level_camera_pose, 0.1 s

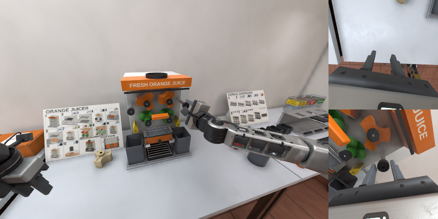R 107 208 484, -25 1 97, 30 -95 8, 40. L -367 345 188, -1 99 15, 100 0 10, 42. Base. Camera 537, 0 42 91, 100 0 0
R527552371475501597530405508040 L408586297499599515600500510042 B500500500

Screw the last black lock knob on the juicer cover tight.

R527552371475501597530405508000
